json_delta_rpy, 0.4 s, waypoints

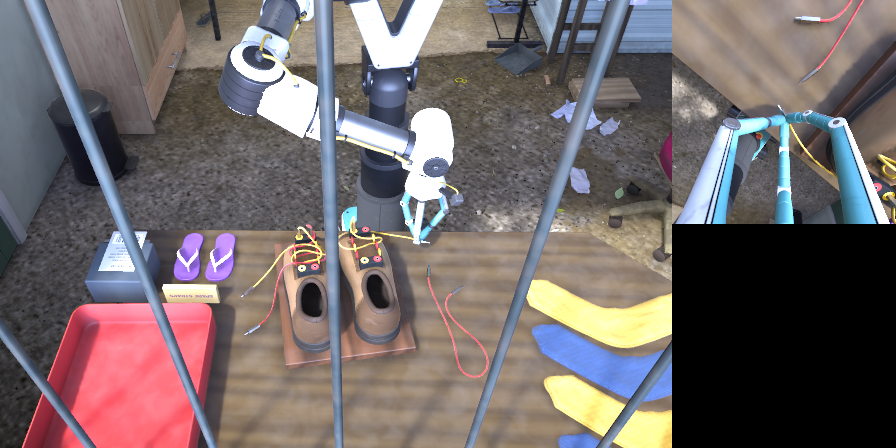R 416 -9 839, 0 0 -100, 9 -100 0, 1, tips 0 -5 199, 9 5 199, -5 3 199. Base. Camera 1298 -304 1835, -69 8 -72, 14 99 -2

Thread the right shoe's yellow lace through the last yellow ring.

{"arm": {"position": {"x": -2.7, "y": -2.9, "z": 22.7}, "rotation": {"roll": 0.0, "pitch": 0.1, "yaw": -0.5}, "thumb": {"thumb_x": 0.0, "thumb_y": 5.9, "thumb_z": -2.0}, "index": {"index_x": -7.4, "index_y": -4.3, "index_z": -3.1}, "middle": {"middle_x": 8.0, "middle_y": -4.6, "middle_z": -3.3}}, "base": {"forward": -0.2, "left": 0.0, "turn_left": 0.0}}
